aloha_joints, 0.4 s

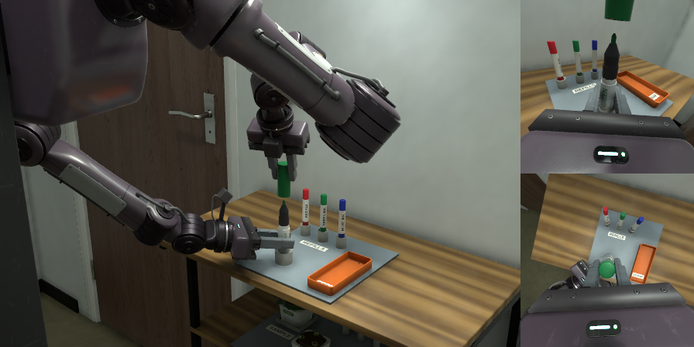R joints 34 41 -47 108 -77 -51 -63, 482 -148 208, 37 8 -92, 19 -98 0, 25. L joints 16 1 -68 46 17 23 -155, 486 -151 57, 67 -72 -17, -73 -68 -1, 23. Torso joints 945. Base. Camera -541 -726 639, 80 50 -34, 52 -85 -1
[0.282, 0.016, -1.180, 0.800, 0.303, 0.394, -2.697, 0.21, 0.587, 0.711, -0.812, 1.885, -1.353, -0.881, -1.108, 0.23, 0.945, 0.000, 0.000, 0.000]

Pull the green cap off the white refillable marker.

[0.282, 0.015, -1.179, 0.800, 0.302, 0.394, -2.697, 0.00, 0.435, 0.902, -0.873, 1.958, -1.007, -0.826, -1.367, 0.00, 0.945, 0.000, 0.000, 0.000]
